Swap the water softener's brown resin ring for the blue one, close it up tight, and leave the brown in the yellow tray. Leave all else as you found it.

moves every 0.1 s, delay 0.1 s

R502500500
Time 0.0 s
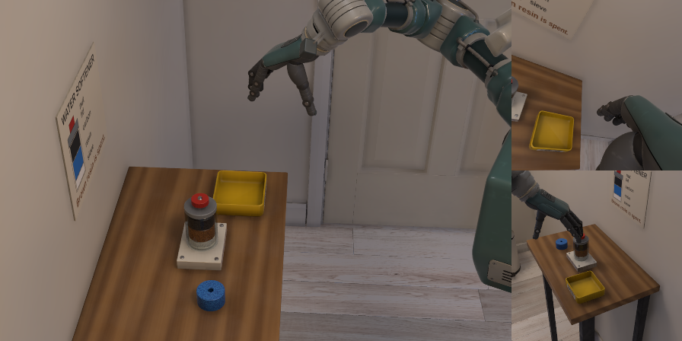C536 R516687556500600500411500546096t515488623i521606624m504606625r487607622l472604602e598669599

B503502501
B513503501
B526504500
B535504500
B538503500
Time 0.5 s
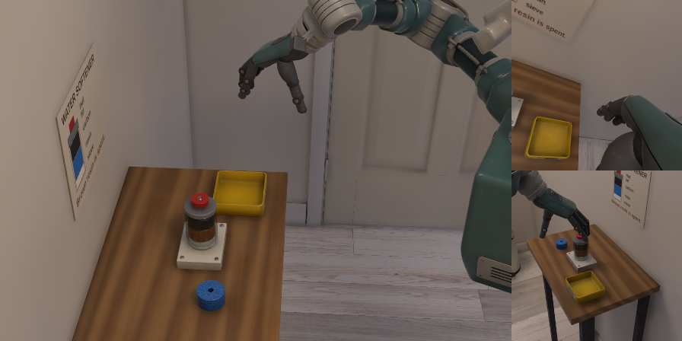C536 R509687559500600500411500546096t515488623i521606624m504606625r487607622l472604602e592669600

B534502500
B525501500
B511500499
hold
hold
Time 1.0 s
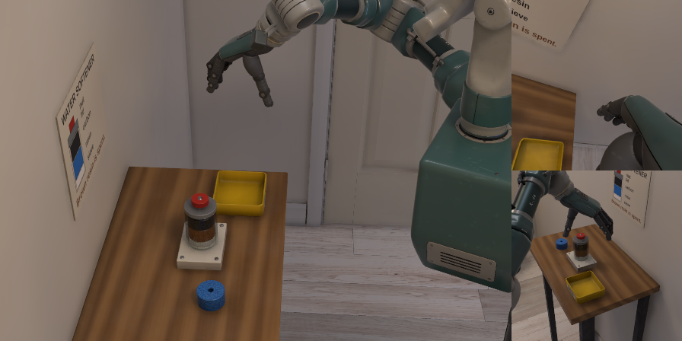C536 R497687563500600500411500546096t515488623i521606624m504606625r487607622l472604602e578668605

hold
hold
hold
hold
hold
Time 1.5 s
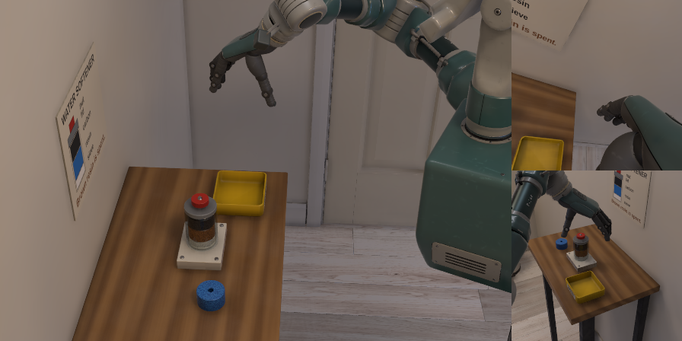C536 R498687563500600500411500546096t515488623i521606624m504606625r487607622l472604602e579668605

hold
R501501499
R501501499i501500500r500494501l500499500
Ri502500500m501500500r500467498l502482507
Rm502500500r502439474l505451500
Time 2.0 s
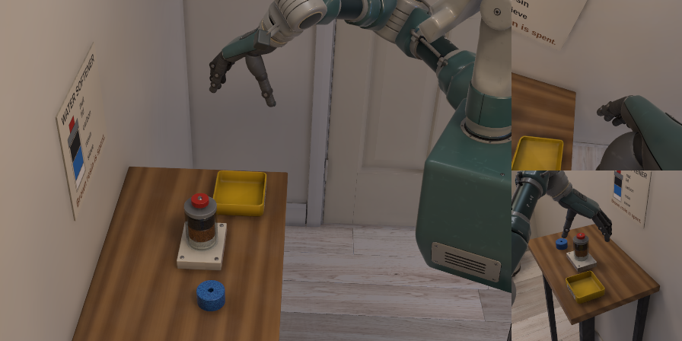C536 R498687564500600500411500546096t515488623i522605624m504606625r487602622l472603603e579668605

Ri502500500m502500500r502445453l507438474
Rr504470452l505457455
Rr502493474l503486462
Rr500499492l501500480
Rr500500495
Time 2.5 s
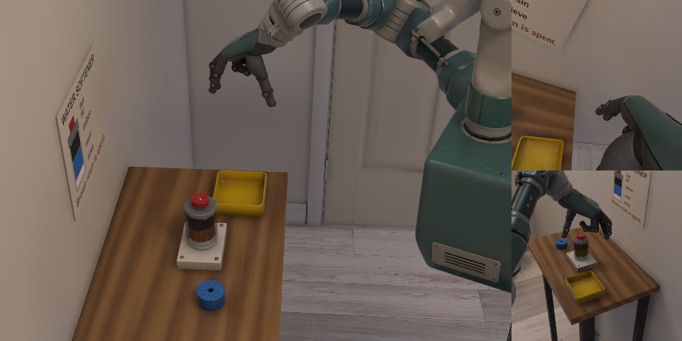C536 R498687564500600500411500546096t515488623i524605624m506606625r490539571l478539565e579668605

R500501495500502500500t500505501i500492501m500495500r500501495l501500496
R498503491500507500500t500510501i500486501m500489500
R495505484500514500500t500511501i500486500m500488500
R492509475500522500500t500513500i500489500m500488500e466488480
R489512469500529500500t500512500i500488500m500488500e462472472
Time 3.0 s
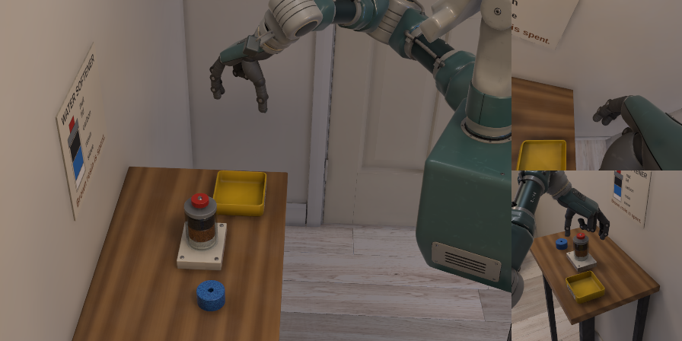C536 R496689560500600500419500559079t515499624i524590625m506595625r490540566l479539559e574668603

R488512468501532500500t500512500i500494500m500488500e461467466
R489512468500532500500t500506500i500495500m500494500e462468461
R489512468500532500500t500505500i500497500m500495500e463471456
R489512469500532500500t500499500i500499500m501500500e465473451
R488513468500532500500t500510499i499495499m500494499r500500499l500500499e467478448
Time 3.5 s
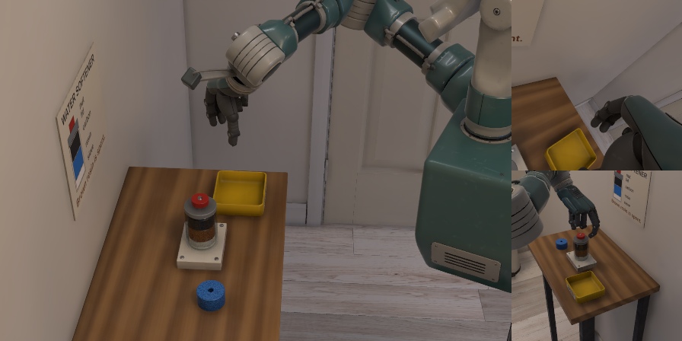C536 R490695544500600501464500593055t515512624i524580625m506582625r490540566l479539559e556650585

R488512468500532500500t500501500i500499500m500498500r499500500l500500501e469483445
R489512468500533500500t500507500i500496500m500496500l500499500e471490443
R489512469500532501500t500498500i500501500m500501500l500500501e469510449
R489512469500531501500i500501500e468527456
R491512473500527500500m500501500r501500500e474526460
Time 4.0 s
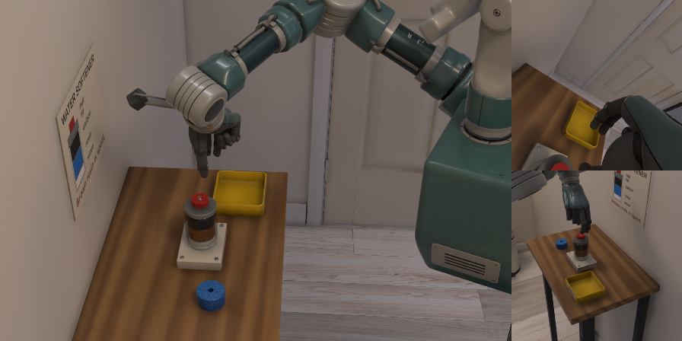C536 R483701528500600501522499597047t515516624i523578625m506579625r489540566l479539560e543640558

R494509480500520500500e482517465
R498505487500512501500e489512476
Re492511487
R502502499499501500500
hold
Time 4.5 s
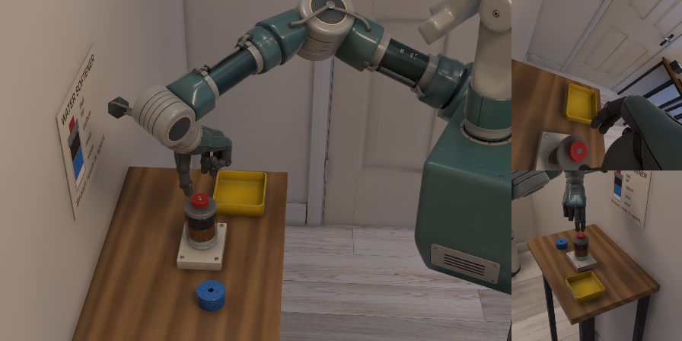C536 R480704521500600501547499588050t515514624i524579625m506579625r491540566l479539560e537644545

hold
R502506499t500505500i500496500m500495500
R502513498t501512499i500495500m500495499r500500499l500500499
R501519499t500502500i500499500m500499500r499500500e489527499
R501522499t500505500i500497500m500497500e488531500
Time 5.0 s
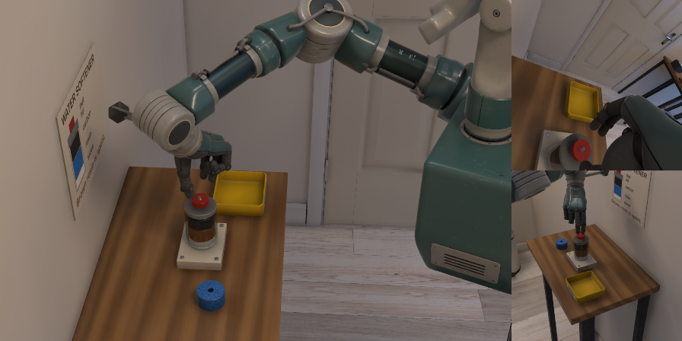C536 R480708521500600500547500588039t516521624i524575625m506575625r490540566l479539559e536645545

R501521499t501518496i499489498m500489498r500500498l500500498e490528499
R502516499t500503500i500498500m500498500r501500500l501500500e491523497
R503508498t499494501i500503501m500503501r500500501l500500501e494516496
Rt499489502i501506501r500500501e495512495
hold
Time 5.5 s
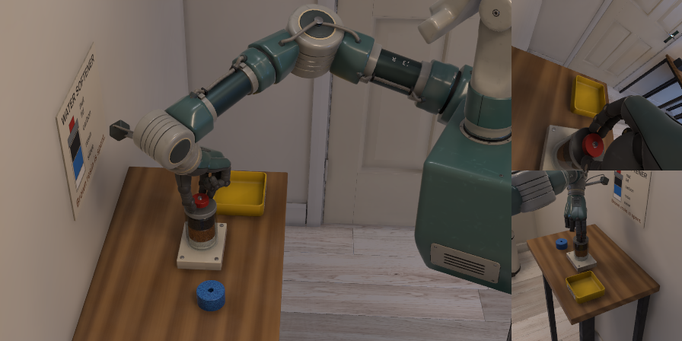C536 R479715521500600500547500588036t515523624i523573626m506573625r490540566l479539559e533653547

Rt500498500
R502501499t500505500i500497500m500497500
Rt500511500i500491500m500491500
Rt500505499i500498499m500498499
Rt502519495i499491498m500491497r500501498l501500498
Rt500499500i500496500m500496500r499500500l501500500
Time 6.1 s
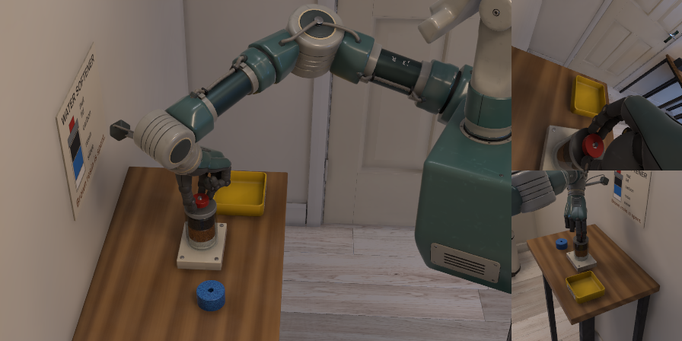C536 R479715521500600500547500588028t515526624i524569625m506569625r490540566l478539560e533653548

Rt500497501i500498501m500500501r500500501
Rt501513496i499496499m500495498r500500499l500500499
Rt504533487i498488496m499487494r500500497l500500497
Rt506544477i497480492m499480490
R502501499500497500500t505542479i497480492r500500497l501500497
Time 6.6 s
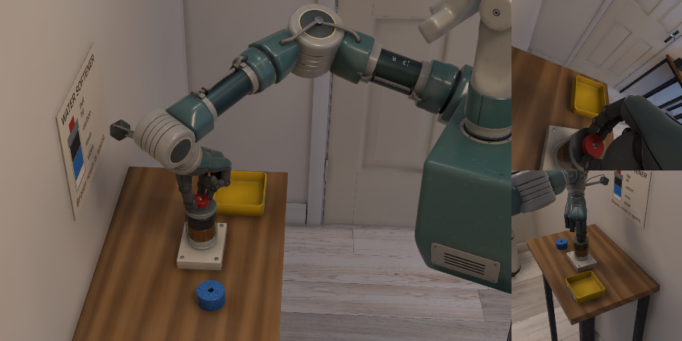C536 R479715521500600500547500588023t515528623i524566625m506567624r490540564l479539558e533653547

R502500500500492500500t505542479i497478491m499478490r500500497e497512500
R502500500500485500500l501501498e498514506
R502500500500478500500t505541479r500500497l500500498e499515511
R502500499500469500500t504540480i498480493m502481492l500500498
R502500499500461500500t503538481i498481493m502482492r500501497l500500498e506505521
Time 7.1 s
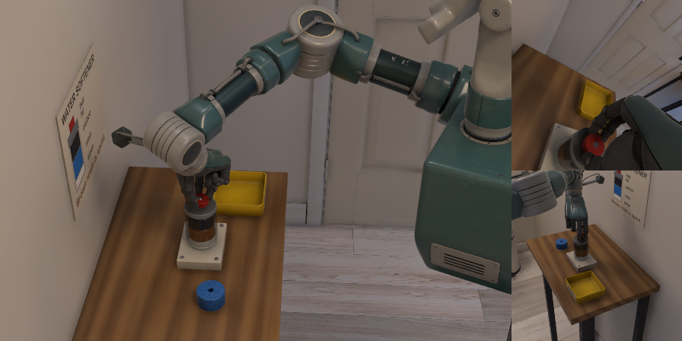C536 R479715521500600500527500596021t517530624i523565624m503565624r490540560l479540554e534655551

R502500500500454501500t502536483i497482494m502483493l500501498e512491524
R501501500499450500500t501534485i497484495m501483493e517486528
R501501500500448500500t501533486i497485495m501484493r500501499l500501499
R501501500499447500500t501531487m500485494l500501499
R501501499499447500500t500530488i497486496m500486494r499501499
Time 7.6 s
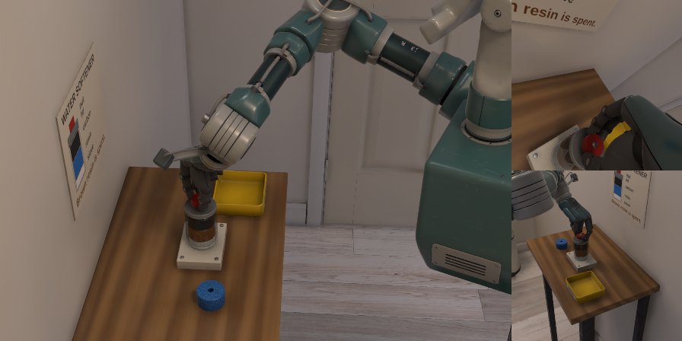C536 R480715521500600500448500585022t516529624i524565625m506566625r490541557l478541552e542649565

R501501499500448500500t500529489i498487496r499501499
R501501499500448500500m500487495r500501499
R501501499499448500500t500528489i498488496r500501499e523522535
R501501499499451500500m500488495
R501501498499454500500t500529489m500487495
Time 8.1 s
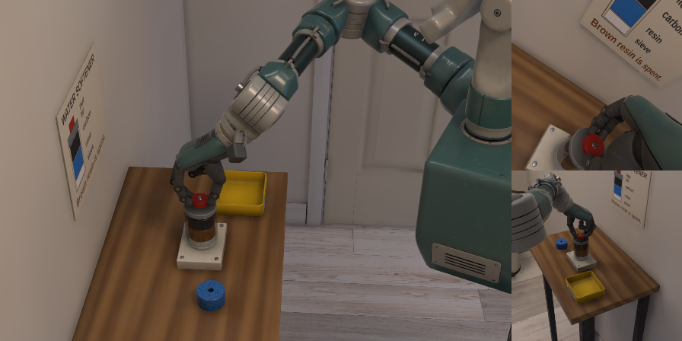C536 R480715521501600501400500506022t516529624i524565625m506566625r490542556l478542551e555654586

R500501498499456500500t500531487i498486495m500486494
R500501498499457500500t501532487m500485494
R500501498499458500500e493530501
R500501498499458500500t501532486i497486495e487529495
R500501498499458499500
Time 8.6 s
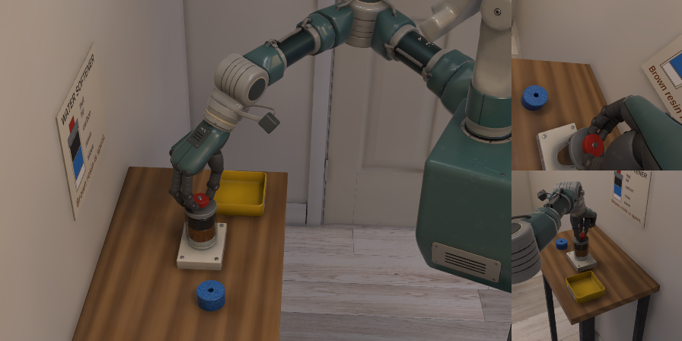C536 R480715521500600502426501433022t515529624i524565625m506566625r490543556l478542551e560664593

R500501498499455499500
R500501498499451499500
R500501497499449499500
R500501497499448499500t501533486i498484495m499484493
R500501497499447499500
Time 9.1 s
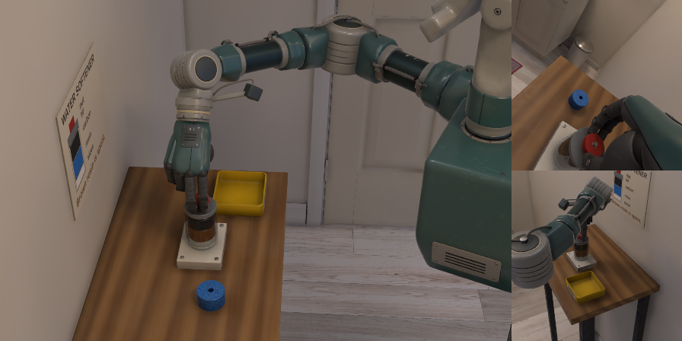C536 R480715522499600501501501400022t516529624i524566625m506566625r490543556l478542551e549676585

R501501496500447499500
R502501496500453499500
R503501496500462498500
R503501496500476499500t500532486e484484462
R503501496501489499500e491484473
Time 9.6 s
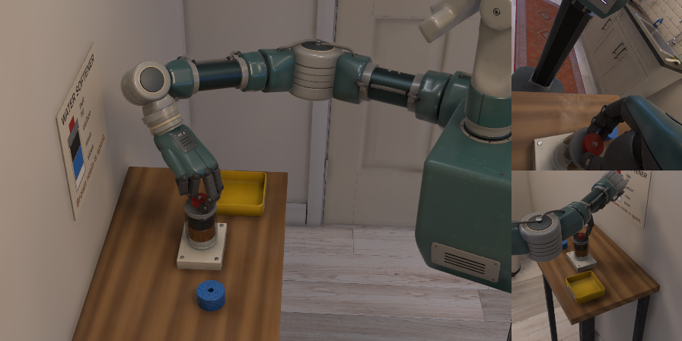C536 R479715521500600500577500436021t516530624i525565625m505566625r490543556l478542551e535676564

hold
R503501497500500500500
Rt500531487i497485495m500485494
Rt500530488i497486495m500486494
R503501497500501500500t500515495i498493498m500493497
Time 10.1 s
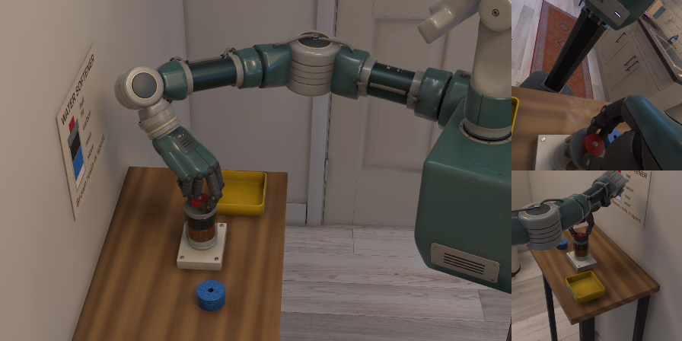C536 R479715521500600500582500443021t515529624i525565625m505566625r490543556l478542551e535671562

R504499497500503500500t501500500i501500500m500499500
R504499497500511500500t500499500i500501500m500501500
R503499497500521500500t500499500i500502500m500502500
R502500499501534500500t500500499i500503500m500503500
R502501499501546500500t500499499i500503500m500504500e517506529
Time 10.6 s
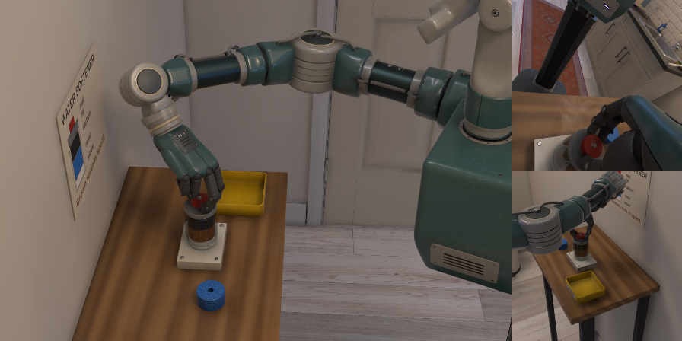C536 R480715521500600500572500431027t515525624i525567625m505567625r490543556l478542551e537672566

R502501499500554501500t500496500i500504500m501504500r500498503l500499501
R502500499500557501500t500495500i499504500r500498506l501498506e529498537
R502500499500557501500r500499504l500499504
R501500499500556501500t500499500r500501505l500499503e525483523
R500500498500552500500m500501501r500500505l500500502e519472512
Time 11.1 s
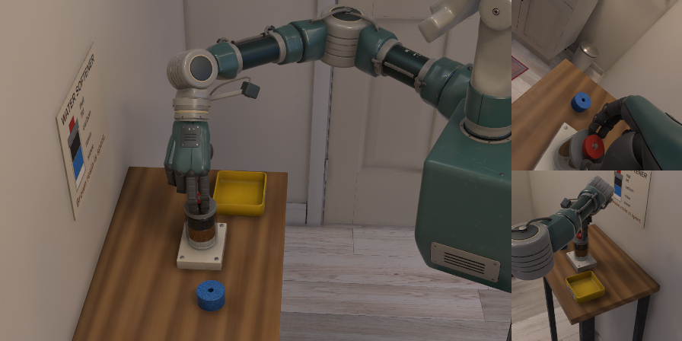C536 R480715521500600501487501401037t515520624i524572625m506572625r490541560l478540555e552669587

R501500498500545500500r500499505
R501500498500541501500e506467494
R501501498500539501500l500500502
R502500498500538500500
R502501497500537500500
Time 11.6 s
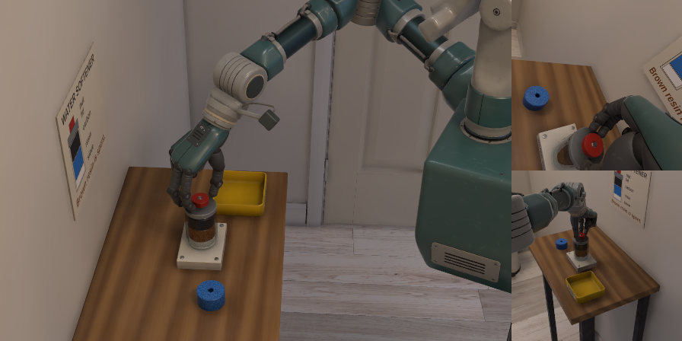C536 R480715522500600500419500442038t515520624i524573625m506573626r490540566l478540557e562647589

R501501498501539500500l501500501e485493482
R501501498501544500500e478513488
R501501498500548500500
R501501498500552500500
R500500497500555500500
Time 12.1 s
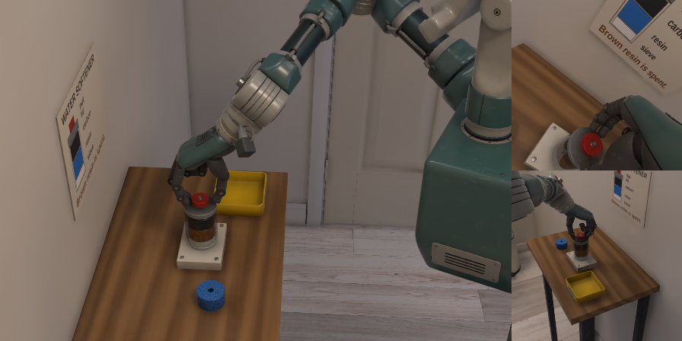C536 R480715522500600500401500513038t515520624i524573625m506573626r490540566l479540559e557640580

R501501497500557499500e467503455
R501501498500558499500
R501500498501558500500e467524462
R501500497501557500500e465548474
R502502497500557499500e466564481
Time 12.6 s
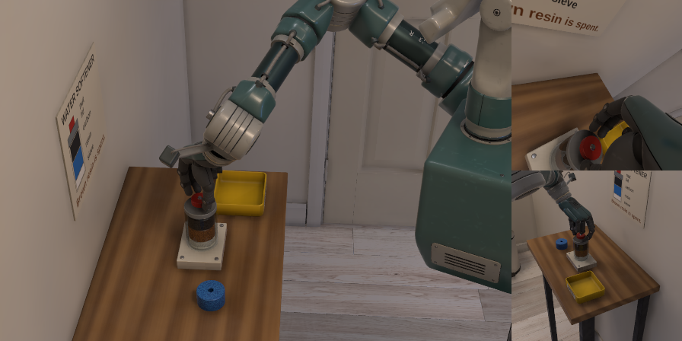C536 R479714521499600500459499591038t515520624i524573625m506573626r490540566l479540559e543640559

R503503499499555499500e475548478
R504503499499545499500e485521474
R504501498500532499500e492504475
R503500498500517500500e494504483
R502501499499506500500
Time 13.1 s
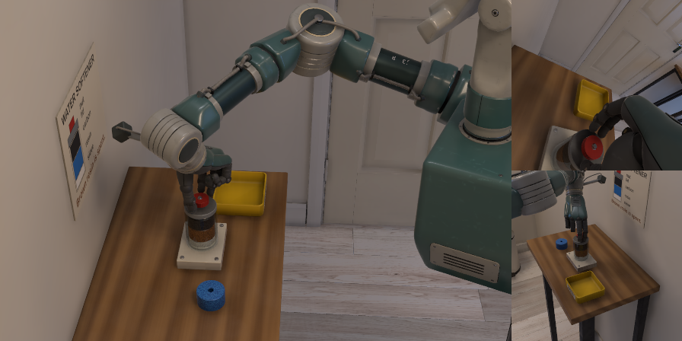C536 R480714521500600501542499591038t515520624i524573625m506573626r490540566l479540559e534653549

hold
hold
R502501498500499500500t500502501i500498501m500496500
Rt500504501i500496501m500494500
R502501499500498500500t500504500i500496500m500494499
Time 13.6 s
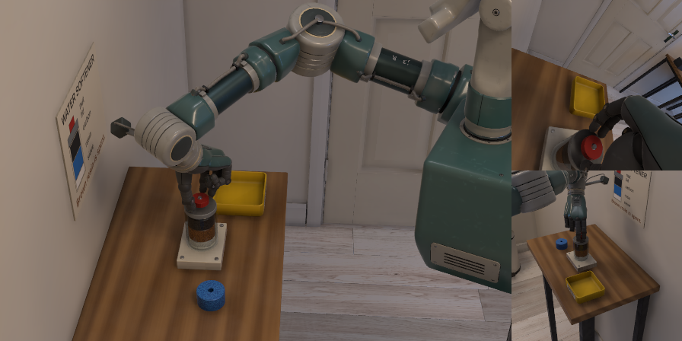C536 R480714521500600500547500588037t515521624i524572625m506572626r490540566l479540559e534653548

R502501499500496500500t500506500i500494500m500495500
R502501499500494500500t500505499i500497499m500498499
R502501499500490500500t502518495i499491498m500492497r500500498l500500499e497510500
R502501499500481500500t503528490i498487496m500487494r500500497l500500497e498516509
R502501499500471500500t502525491i498488496e500515515
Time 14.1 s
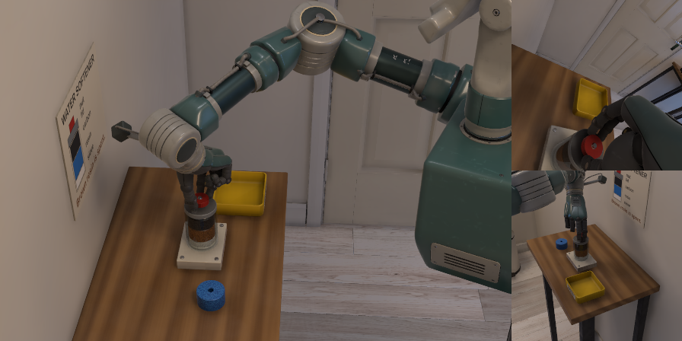C536 R480715521500600500538500592025t516527624i524566625m506567625r490540566l479540559e534653549

R502500500500459500500t501523492m500487495r500500497l501500498
R502500500499450500500t501521493i499489497r500500497l501501498e513490526
R502500499499446500500t500520493i499491497m500489496l501501498
R502500499500445500500t501522493r500500497l500500498
R502500499500445500500l500500498
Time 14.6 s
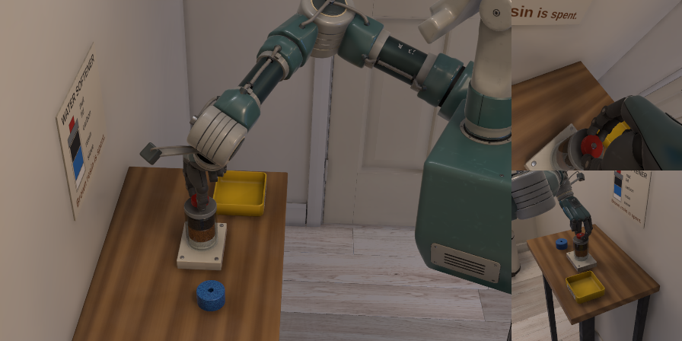C536 R480715521500600500464500593023t516527624i524564625m506565625r490540561l479540555e540650562

R502500499500445500500i498491498m499489496r500501497l500500498
R502501499499444500500t500521494l500501498
R502501499499445500500e526521540
R502501499499448500500t499518495i499491498m500490497r500501498l500501499
R502501498499451500500t499515496i499492498m500491497l500501499
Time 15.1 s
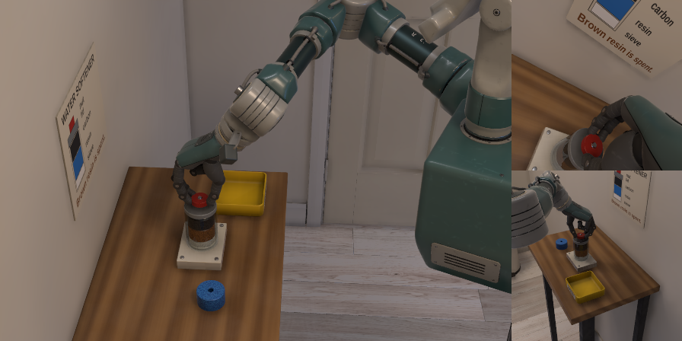C536 R480715521500600501402500519023t516528624i524566625m506566625r490541558l479541552e553653584

R502501499499454500500t499513496i499493498m500492497r499501499
R501501499499457500500t499511497i499494498m500493497r499502499
R501501498499458499500t498509497
R501501498499458499500t499510497e489527497
R501501499499458499500t499514496i498492498m500491497
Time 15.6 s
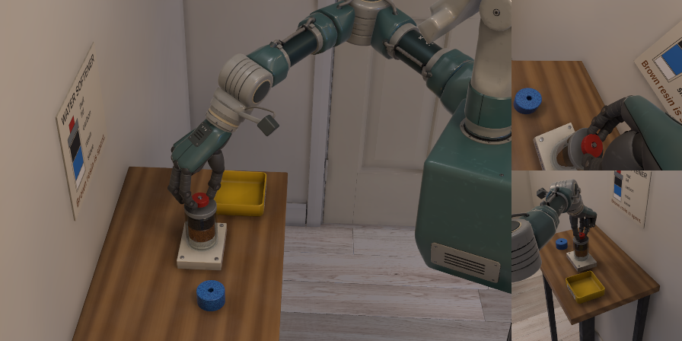C536 R480714521500600501420500440023t515528624i524566625m506566625r490543556l478542551e560663593

R501501499499456499500t500521493i498489497m500488496
R501501499499450499500t501524492i498488496m500487495
R501501499499446499500
R501501498499445499500t500522493i498488497
R501501498500444498500t500521493i498489497
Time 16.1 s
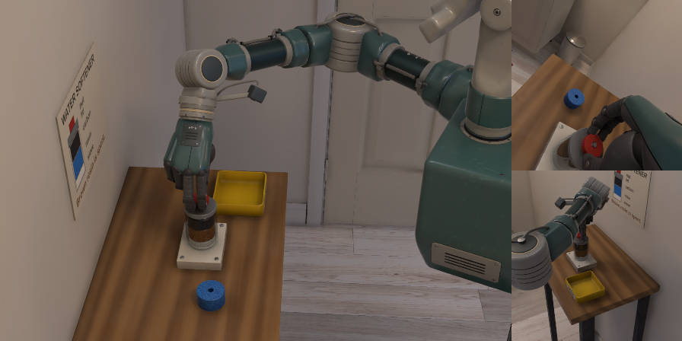C536 R480714521499600501493501400022t515528624i524565625m506566625r490543556l478542551e551675586

R502501498500444498500t500520494m500488496
R503501498500449498500t500517495i498490497m500489496
R503501498500460499500t499516495i499491497m500490496e473487448
R503501498500473499500t499515496i499492498e483483460
R503500498500487499500m500491497
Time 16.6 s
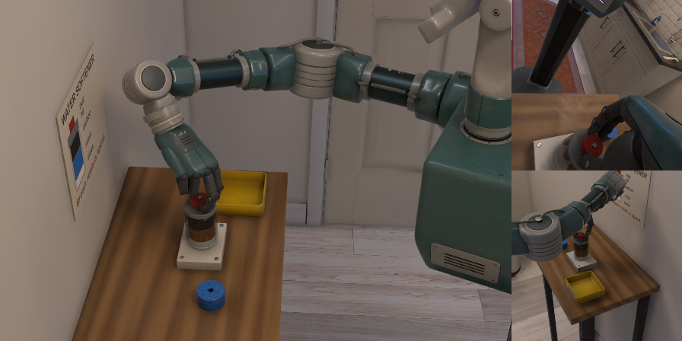C536 R480715521500600500575500434023t515528624i524565625m506566625r490543556l478542551e536674565

Rt500513496i499494498m500492497
Rt500511497i499495499m500493498
Rt500510497m500494498
Rt500513497m500493498
Ri499494498m500492497
R504502497
hold
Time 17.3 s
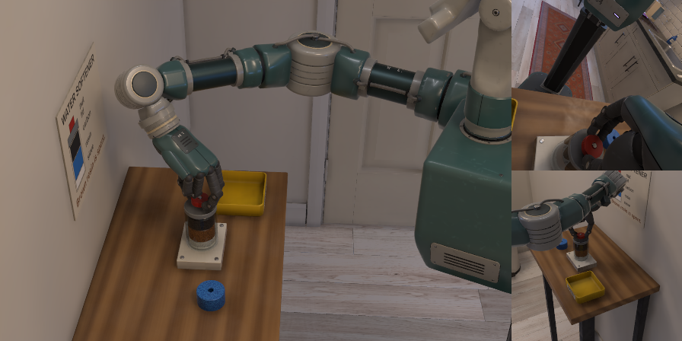C536 R480714521501600500582499443023t515527624i524565625m506566625r490543556l478542551e535671562

Rt500515496
Rt501517495m500492497
Rt501520494i498493498m500491497
Rt501518495i499494498m500492497
R503501497500501500500t500507498i500497499m500497499
R503501497500504500500t500499500i501500500m500501500
R503501497500512500500t500499500i500501500
R503501498501522501500t500499500i500502500m500502500
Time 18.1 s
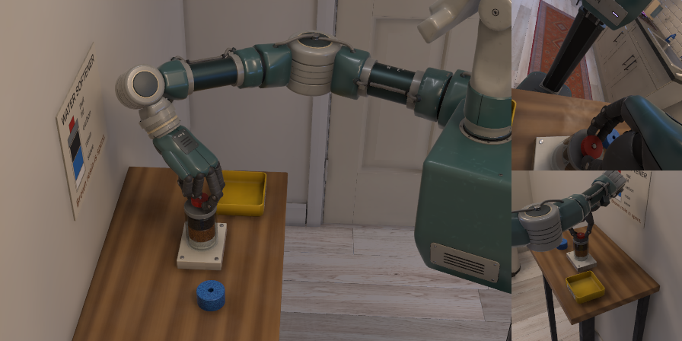C536 R480714521501600500581500441025t515525624i525564625m506566625r490543556l478542551e535671563

R502501499501537501500t500499500i500503500m500503500e510506521
R502501499500549501500t500497500i500505500m500505500
R502501500500555500500t501497500i499505500m500505500r500499502l500500503e526503537
R502501500500557500500i499504501r500498506l501498505
R501499499500557501500t501499500i499503501r500499504l501497506e527490529
